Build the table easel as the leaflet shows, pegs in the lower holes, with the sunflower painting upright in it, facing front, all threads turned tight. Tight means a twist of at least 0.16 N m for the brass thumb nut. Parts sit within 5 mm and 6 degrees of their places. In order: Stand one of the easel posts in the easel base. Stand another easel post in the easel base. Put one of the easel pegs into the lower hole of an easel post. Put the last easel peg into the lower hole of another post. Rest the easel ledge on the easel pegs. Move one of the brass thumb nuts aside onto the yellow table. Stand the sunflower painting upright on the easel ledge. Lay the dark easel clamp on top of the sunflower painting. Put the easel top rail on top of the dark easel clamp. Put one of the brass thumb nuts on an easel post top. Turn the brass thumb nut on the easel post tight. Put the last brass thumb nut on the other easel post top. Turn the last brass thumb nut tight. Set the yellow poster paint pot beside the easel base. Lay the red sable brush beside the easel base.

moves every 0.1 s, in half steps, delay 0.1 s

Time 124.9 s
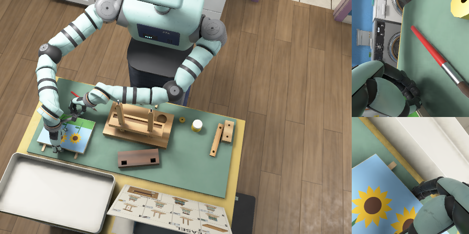C566 R409822357507595530478531407076t513495605i520584605m505584605e394783438 L419825387475585454588501453000t513465602i519453604m505453604e523789403

R504490507 Lm500494502
R501484506 Lm500496502
R501478506i499498501m500497500 Lt499503500m500497501
R503476505i499497502m500497501 L503496504
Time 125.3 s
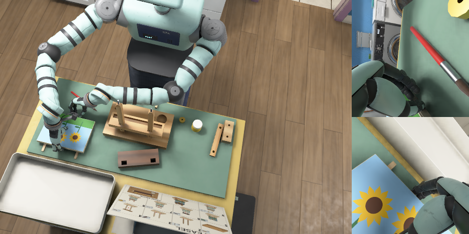C566 R409819358508595530478531407077t513495605i520586605m505586605e394781438 L420824387474585454588501452012t514472605i520448605m505447606e523789403

R506474507 L503496505
R504472509i500496501m500497501 L505498505t498502500
R504470511 L505498505m500501500
R505470513m501497500 L503496505m500501499
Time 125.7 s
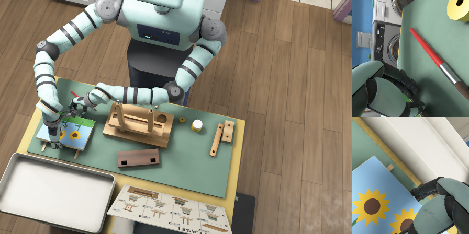C566 R410814360508595530478531407076t513495605i520584606m505584606e393779439 L420825388474585454588501452014t514473604i520448605m506446606e523789402

R505470513i500498500 Lt498502500m500502499
R505470513 L503496504t497502500
R505472515i500498500 L503496504
R506472517t500501500i500499500m500499500 L503496504
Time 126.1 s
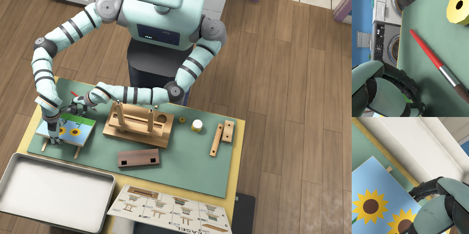C566 R410808362507595530478531407075t513495605i520584605m506584605e391776440 L420825389474585454588501452014t514474604i520448605m506447605e523789402

R506474517t500507501i500496501m500496500 L503496505t497500501m499501500
R505476515t500513501i500493501m499493500
R507476515t500518502i499490502m499490500 L503496504
R507478515t500511501i499493501m500493500 L505496503t496499500
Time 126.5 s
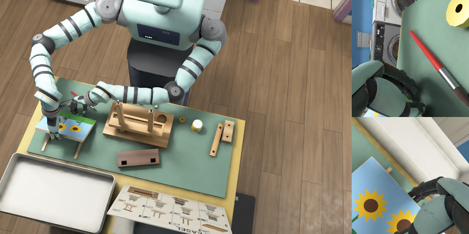C566 R411803365507595530478531407060t513506606i520580606m505579605e389773442 L420825389474585454588501453014t513474605i520449605m505448605e523789402

R505478515t500509500i500494501m500495500 L505496505m500501500
R506478517t500501500i500498500m500499500 L503496505
R506480517t500503500i500497500m500499500 Lt498500499m501500500
R505482515t500498500i500499500m500501500 L503496504
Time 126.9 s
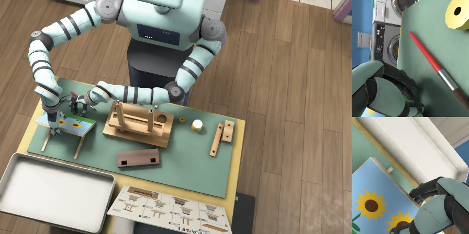C566 R412800368507595530478531407049t513513607i519576607m505575605e388770444 L420825390474585454588501452013t512473605i520448605m505448605e524789402

R505482515t500502500i500498500m500499500
R505484515t500499500i500500501m500501500
R506486517t500502500i500499500m500499500 L503496504
R505486515t500498500i500500501m500501500 Lt500501500
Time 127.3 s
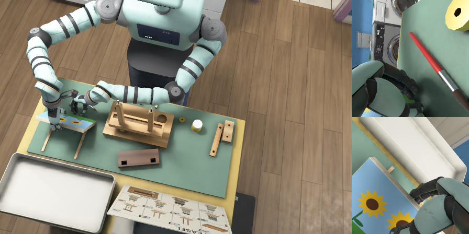C566 R413797371507595530478531407049t513514607i519576607m505575605e387769446 L420824390474585454588501452013t511473604i520448605m506448605e524789402

R505488515t500502500i500498500m500499500
R505488515t500498500i500501500m500501500 Lt501500500
R505490513t500502500i500498500m500499500
R504490511t500498500i500501500m500501500e502506498
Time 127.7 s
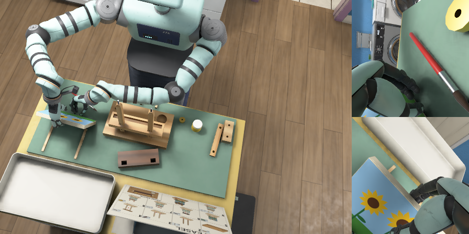C566 R413795374507595530478531407049t513513607i519575607m505575605e385767448 L420824390474585454588501452013t512473604i520448605m506448605e524789402

R504490509t500502500i500498500m500499500 Lt501500500
R504492509t500499500m500497500
R504494509t500505498i500495499m500496499
R504494507t500506498i500495499m500496499
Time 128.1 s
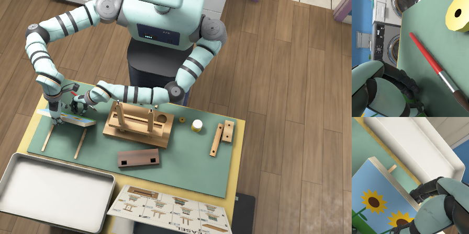C566 R414794376508595530478531407046t513514606i519573607m505573605e385767448 L420824390474585454588501452012t513473604i520448605m506448605e524789402

Rt500507498i500495499m500496500 Lt500501501
Rt501515495i500486497m500486498
Rt501510497i500488498m500488499
Rt501511496i500488498m500487498
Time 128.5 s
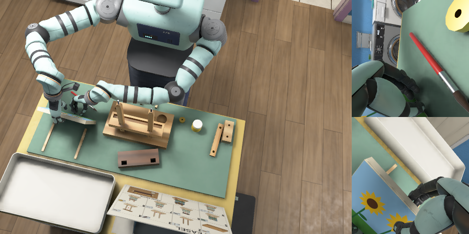C566 R414794376508595530478531407021t514528602i519561604m505561604e385767449 L420824390474585454588501452013t513473605i520448605m506448605e524789402

Rt500508498i500491499m500491499
Rt500508498i499492499m500493499
Rt500507498i499493499m500494499
Rt500509497i499493499m500494499
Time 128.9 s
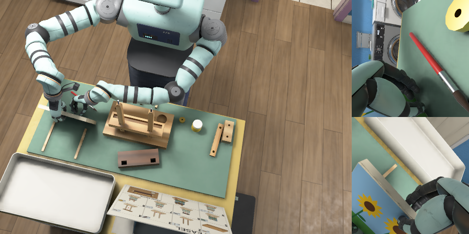C566 R414794376508595530478531407010t514531602i519554604m505554604e385767449 L420824390474585454588501452013t513474605i520448605m506448605e524789402

Rt501510497m500494499
Ri500493499
Rt501511496i500493498m500494498
Rt501512496i499492498m499493498
Ri499492498 L503496505
L508490519
R503494504 L511482532
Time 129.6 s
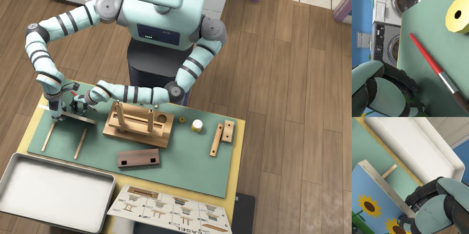C566 R414794376508595530478531407008t514531602i520553605m505552604e385767449 L421823393474585454588501452013t513474605i520448605m506448605e524789402

R503486505498500500500t501513495i499492498m500493498 L512476538
R503476505494500501500 L511470543
R503472505487500505500 L511464545
R503472505481500506500 L513460544
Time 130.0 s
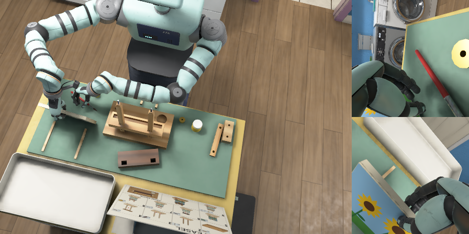C566 R414790376506597525477526406009t514531603i520553605m505552605e384766450 L423818400474585454588501452013t513474605i520448605m506448605e526788400

R503476504477500505500 L513462540
R503478504475500505500 L509468535
R503480504475500505500 L506480521
R505480503477500505500
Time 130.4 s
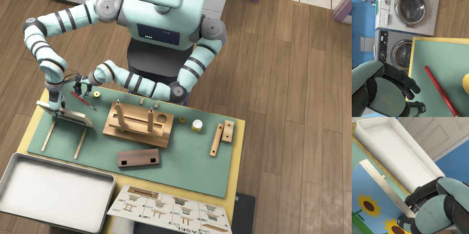C566 R414786376502600507477507403008t514531603i520553605m505552605e381766455 L425812407474585454588501452013t513474605i520448605m506448605e526785400

R503486504486500503500 L502496502
hold
Rt502515494i499491497m500492497
hold
